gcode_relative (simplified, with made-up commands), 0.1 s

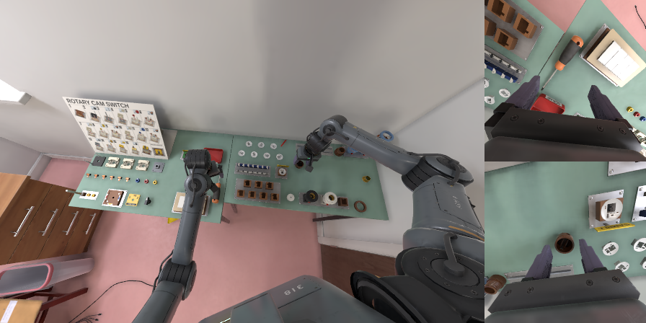R 414 -411 57, 0 0 -100, 41 91 0, 53. L 461 46 126, 0 0 -100, 0 100 0, 94. Base. Camera 215 -19 821, 37 -13 -92, -33 -94 0

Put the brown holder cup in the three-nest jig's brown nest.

T1 G91 G1 X-0.9 Y0.4 Z-7.0
